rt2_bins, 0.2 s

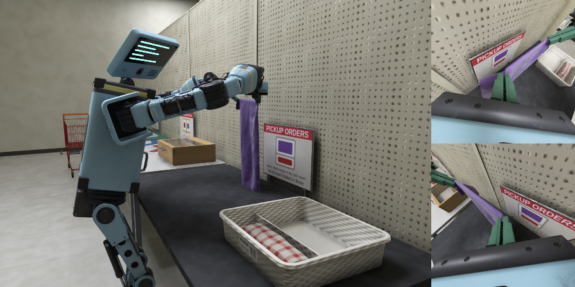R 663 -127 1291, 50 63 -60, 78 -63 -1, 3. L 661 112 1293, 50 -62 -60, -78 -63 1, 2. Base. Camera -140 -1481 1319, 38 91 -16, 92 -39 -1

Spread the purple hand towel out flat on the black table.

0 107 127 105 125 131 134 255 107 128 106 131 130 124 255 128 128 128
